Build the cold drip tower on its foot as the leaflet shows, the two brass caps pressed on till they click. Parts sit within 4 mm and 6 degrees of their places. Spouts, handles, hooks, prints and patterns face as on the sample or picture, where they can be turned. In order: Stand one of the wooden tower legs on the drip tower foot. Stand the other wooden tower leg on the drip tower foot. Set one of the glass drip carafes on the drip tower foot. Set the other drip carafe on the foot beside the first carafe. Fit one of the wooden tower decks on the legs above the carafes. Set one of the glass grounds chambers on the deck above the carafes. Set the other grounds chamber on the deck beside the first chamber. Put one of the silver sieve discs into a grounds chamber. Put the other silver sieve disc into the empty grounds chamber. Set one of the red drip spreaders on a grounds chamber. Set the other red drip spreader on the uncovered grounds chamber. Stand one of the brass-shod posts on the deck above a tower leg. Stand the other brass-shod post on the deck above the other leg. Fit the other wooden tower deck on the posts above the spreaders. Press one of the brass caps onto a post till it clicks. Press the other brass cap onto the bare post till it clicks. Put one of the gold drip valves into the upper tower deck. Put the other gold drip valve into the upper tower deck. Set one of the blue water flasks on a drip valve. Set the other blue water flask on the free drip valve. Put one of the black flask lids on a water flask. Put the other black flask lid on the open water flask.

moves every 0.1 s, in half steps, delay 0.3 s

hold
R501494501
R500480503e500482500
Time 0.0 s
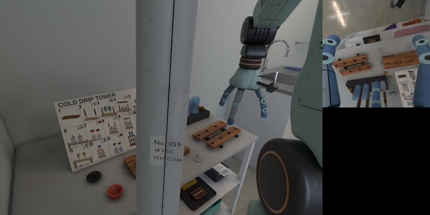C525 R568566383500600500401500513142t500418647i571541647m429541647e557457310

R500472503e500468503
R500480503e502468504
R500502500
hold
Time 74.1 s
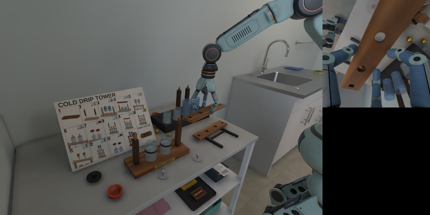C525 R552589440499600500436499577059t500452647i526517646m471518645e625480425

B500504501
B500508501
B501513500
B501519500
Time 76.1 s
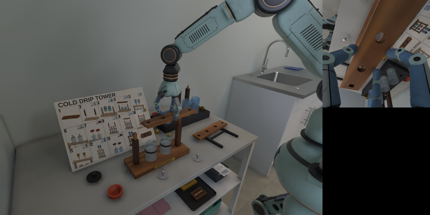C525 R510589422499600500443499582059t500452647i526517646m471518645e581480401

B501515499
B500510500
B500506500
hold
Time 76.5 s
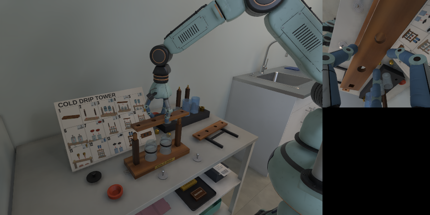C525 R501589417499600500443499582059t500452647i526517646m471518645e572480396

hold
hold
hold
hold
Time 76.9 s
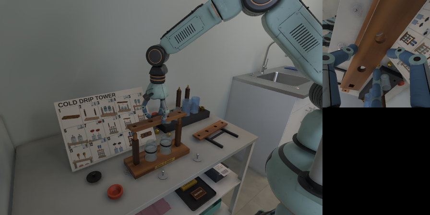C525 R498589415499600500443499582059t500452647i526517646m471518645e570480394

R501504499
R503508497
R503510497500498500500
R501510499
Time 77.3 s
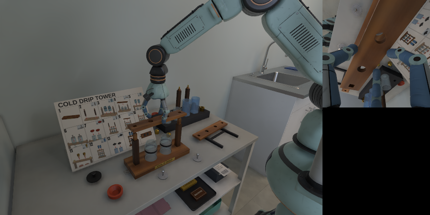C525 R498589415499600500443499582059t500452647i526517646m471518645e570480394

R503506500
R503502500
hold
R500500500
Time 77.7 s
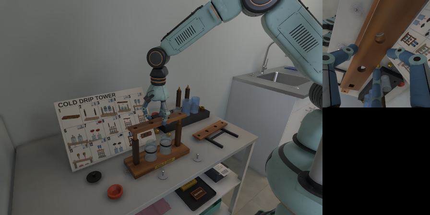C525 R499591415499600500442499582059t500452647i526517646m471518645e569481394

hold
R500496500504502501500
R499492499509502505500
R499490499511504505500
R500490500511504505500
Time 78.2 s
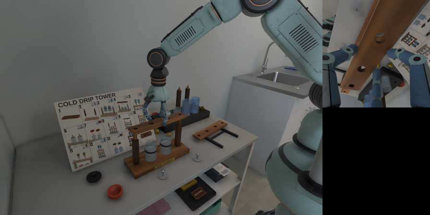C525 R499591415499600500442499582059t500452647i526517646m471518645e569481394

R500494500507502504500
hold
hold
hold
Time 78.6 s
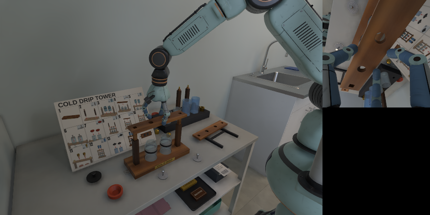C525 R499590415495600508444491583059t500452647i526517646m471518645e571478392

R500504500
R500508500
R500510500
R500510500
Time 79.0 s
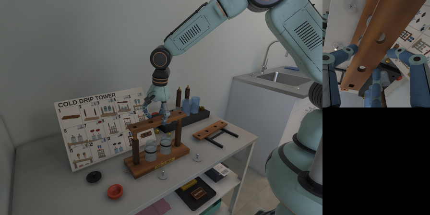C525 R499589415495599509445490583059t500452647i526517646m471518645e571478392

R501512499
R501512499
R500510500
R499510501
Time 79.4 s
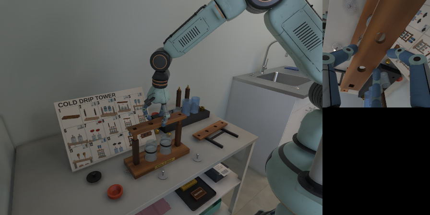C525 R499592415495599509445490583059t500452647i526517646m471518645e571479392

R500510500
R500510500
R500510500
R500512500
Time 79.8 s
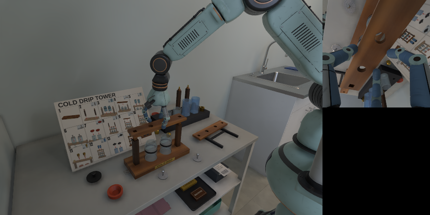C525 R499594415495599509445490583059t500452647i526517646m471518645e569480392

R500512500
R500510500
R500510500
R500510500
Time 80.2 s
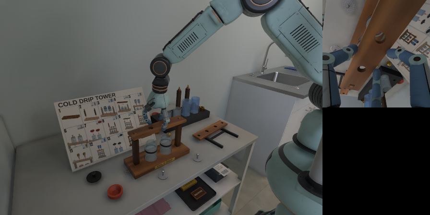C525 R499597415495599509445490583059t500452647i526517646m471518645e569481393

R500510500
R500510500
R500512500
hold
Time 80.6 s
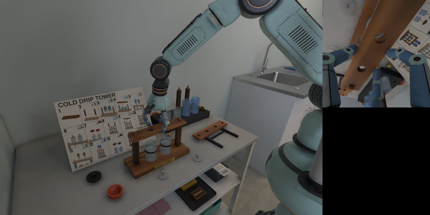C525 R499599415495599509445490583059t500452647i526517646m471518645e567482393

hold
R500500500t500517497i497493498m502494499
R500498500t500508499i499496499m500496499
Rt500499500i501500500m499500500
Rt500497500i502501500m498501500
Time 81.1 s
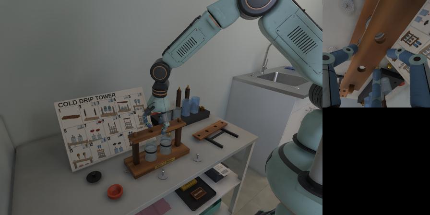C525 R499601415495599509445490583059t500453647i526517646m471518646e567483393

Rt500495500i505502500m496502500
Rt500487500i519510501m483509501
Rt500490500i518509501
Rt500496500
Rt500504500i507503500
R500490500t500505500
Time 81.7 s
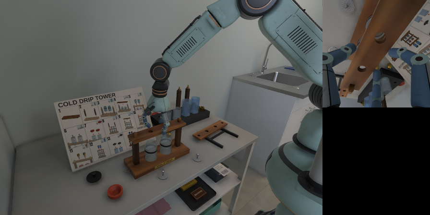C525 R498601415495599509445490583071t500446647i532520646m466521646e567483393

R500478500t500504500i498498500m502498500
R502464510500498500500t500512500i491494500m509494500
R506454525499496499500t500512500
R512454551497492497500t500510500i496498500m504497500
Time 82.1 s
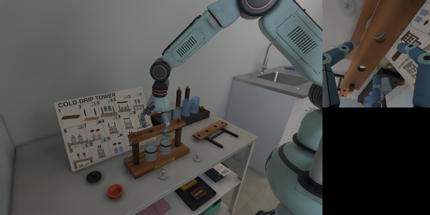C525 R498600415495599509445490583092t500444647i546527647m454527647e567483393

R516460573497490497500i497498500m503498500
R519470593497490497500t500503499i495497499m505497499
R522488599497490497500t500501500i499499500m501500500
R523504600497488497500i499500500m501500500
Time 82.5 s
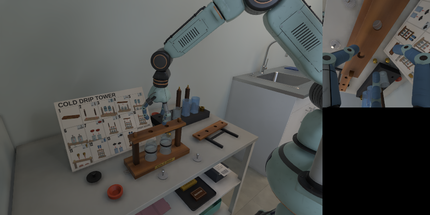C525 R500591421495600508442491581073t500456647i539522647m461522647e571479395

R522514601497488497500
R522522599497490497500
R522530596497490497500
R520538594499488499500
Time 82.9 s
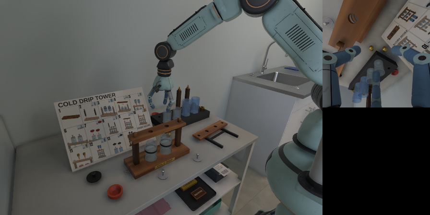C525 R504587442497600505435494576068t500458647i536521647m464521646e574481404

R519546590499488499500
R517556580499490499500
R516564568499490499500
R511564546499492499500
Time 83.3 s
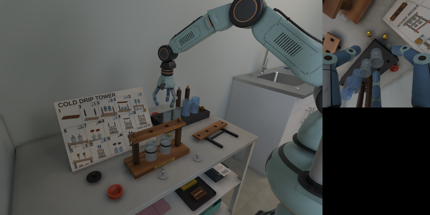C525 R509594463498600502429497570068t500458647i536521647m464521646e573491417

R505562524
R502552507
R501538501
R500520500
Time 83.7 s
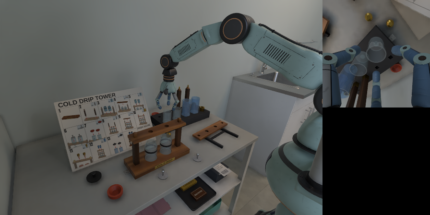C525 R512607477499600500424500565068t500458647i536521647m464521646e571505427

R500508500
R500502500
hold
R500500500500498500500t500503500i498499500m502499500
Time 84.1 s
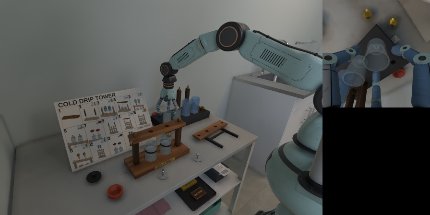C525 R513615478500600500424500565068t500458647i536521647m464521646e569510428

R500502500t500505500i496497500m504497500
R500508500500500500500t500505500i496497500
R500512500t500506500i496497500m504498500
R500512500t500506500i495497500m504498500
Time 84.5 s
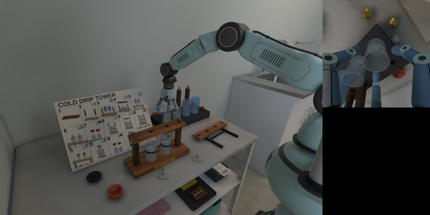C525 R512616479499600500423500564066t500459647i536521647m464521646e569510428

Rt500506500m504498500
Rt500506500i495498500m504498500
Rt500506500i495498500m504498500
Rt500501500i498499500m504498500
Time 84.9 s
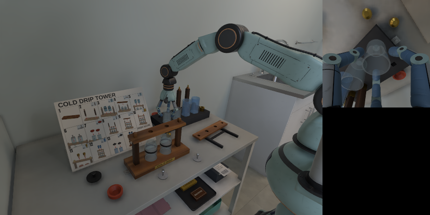C525 R513618479500600500423500564054t500466647i531517647m469518646e569511429

Rt500504499i496497499m503498499
R500502500t500508497i491494496m509495497
Rt500512495i485491494m513492495
Rt500512495m514492495
R500496500t500511496
R500482500
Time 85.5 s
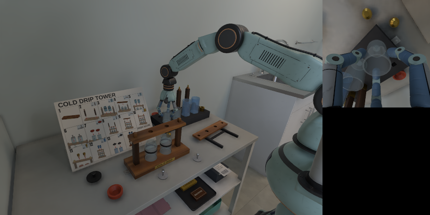C525 R513618478499600500423500564047t500470647i528516647m472516646e569511429

R500466500
R500448500
R500434494
R498424479
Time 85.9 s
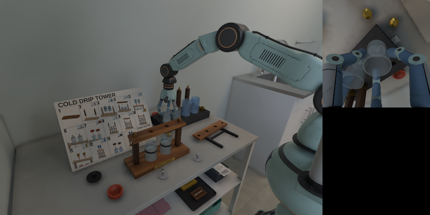C525 R513616478499600500423500564046t500471646i527516646m472516646e569510429

R496418460
R494418439
R493424421
R494436411
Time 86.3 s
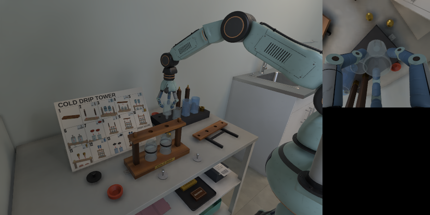C525 R512601476499600500423499564046t500471646i527516646m472516646e572502425

R495446404
R495452398
R496456397
R495460398
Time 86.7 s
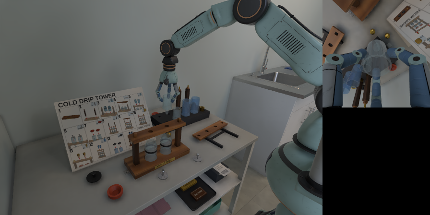C525 R511586458499600500423499564046t500471646i527516646m472516646e575487415

R495464398
R494478403
R495492415
R497504439
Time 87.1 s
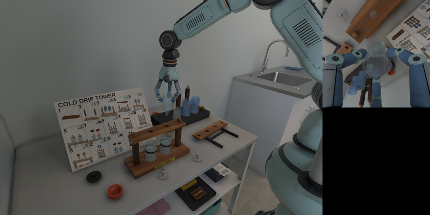C525 R510576436499600501423499564046t500471646i527516646m472516646e579475402

R498510465
R498506484
hold
R500500500
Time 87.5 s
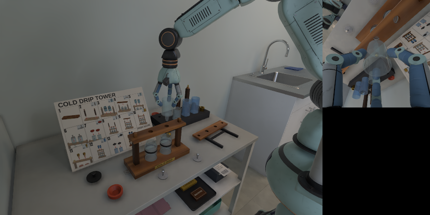C525 R510575419499600500423499564046t500471646i527516646m472516646e581471394

hold
R500504500
R501512499
R501520499
R501522499
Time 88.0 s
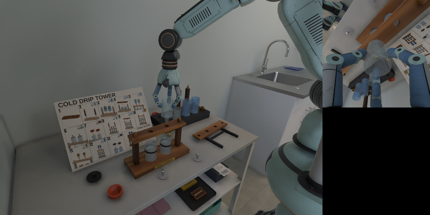C525 R509576418499600500423500564046t500471646i527516646m472516646e581471393

R500522500501500501500
R500524500
R501526499
R501530499
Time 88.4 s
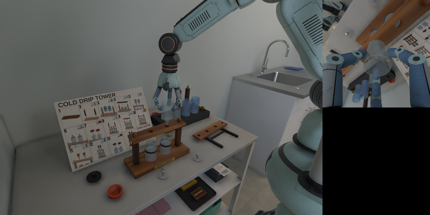C525 R510580418500600500423500564046t500471646i527516646m472516646e580472394

R500528500
R500524500
R500516500
R500508500
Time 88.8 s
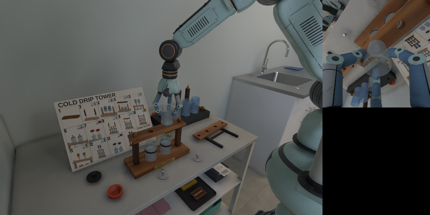C525 R510585418499600500423499564046t500471646i527516646m472516646e578473394

hold
hold
R500500500t500506498i490495497m509495497
R501498499t500502500i498499500m502499500
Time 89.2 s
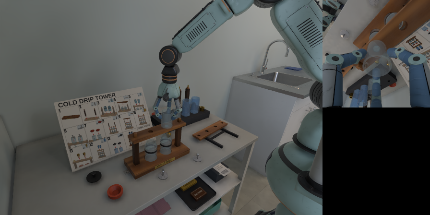C525 R510589418499600500423499564046t500471646i527516646m472516646e576475395

Rt500498500i501501500m499501500
R500498500t500497500i503502500m497502500
Rt500492500i506503500m494503500
Rt500490500i507504500m492504500
Rt500493500i505502500m496502500
hold
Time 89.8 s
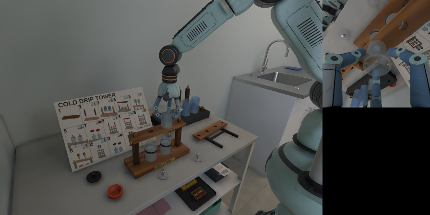C525 R510589418499600500423499564051t500468646i530518647m470518646e577474395

R500492500
R500478500
R501464501
R503454506
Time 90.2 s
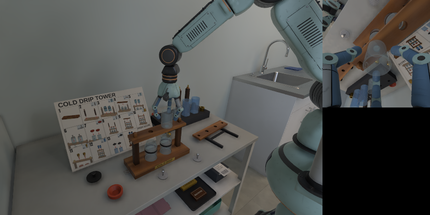C525 R510588418499600500423499564065t500460646i535520647m465520647e577474395

R506450523
R511454549
R519470576
R520486597
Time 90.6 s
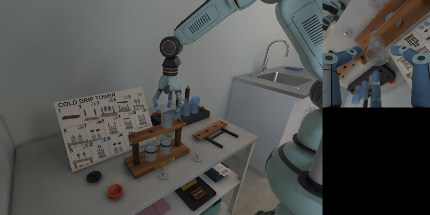C525 R510580419499600500423499564065t500460646i535520647m465520647e580472394

R521504606
R521520606
R519532604t500498500i502501500m498501500
R519540601
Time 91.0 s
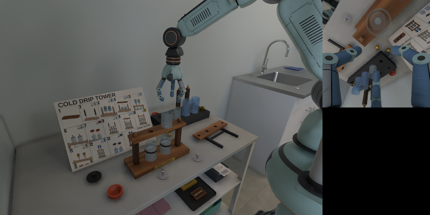C525 R514575436499600500423499564065t500460646i535520647m465520647e583471399

R520544600t500498500
R520548597501500499500
R520554594
R522560590
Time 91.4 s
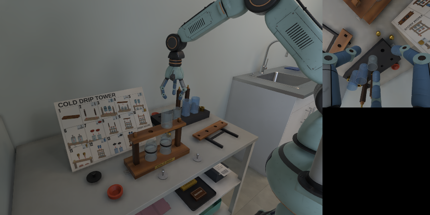C525 R518582459499600500423499564067t500458646i536521647m464521646e581479411

R526568583
R530576573
R527578553
R516574529
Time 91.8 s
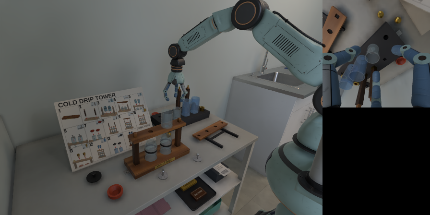C525 R523594479500600500423500564068t500458646i537521647m463521646e579491423

R509562511
R503548503
R501528501
hold
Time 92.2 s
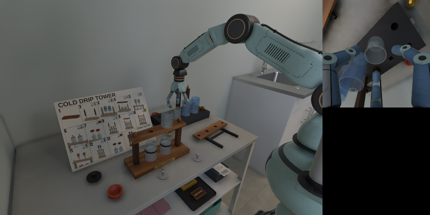C525 R528610489500600500423500564068t500458646i537521647m463521646e578503432

R500502500
hold
hold
R500504500t500505500i495498500m504497500
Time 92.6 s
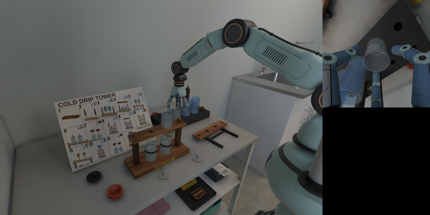C525 R528616489500600501423499564068t500458646i537521647m463521646e577507434

R500510500
R500512500i495498500m504498500
R500510500t500505500i495497500m504498500
R500506500t500505500i496497500m504498500
Rt500505500i496497500m504498500
Rt500505500i495497500m504498500
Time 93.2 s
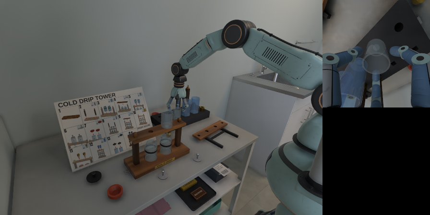C525 R528617489500600500423500564060t500462646i533519647m466519647e577508434

Rt500505500i495497500m504498500
Rt500499500i499500500m504498500
Rt500502499i497498498m503498499
R500498500t500507498i491494497m508495498
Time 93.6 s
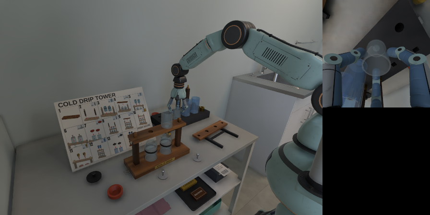C525 R528618489500600501423499564049t500468647i528516647m471517647e577508434

R500486500t500512496i486491494m512493495
R500470500t500512496i485491494m514492494
R500454500m514492495
R498444496i486492495
R491432486
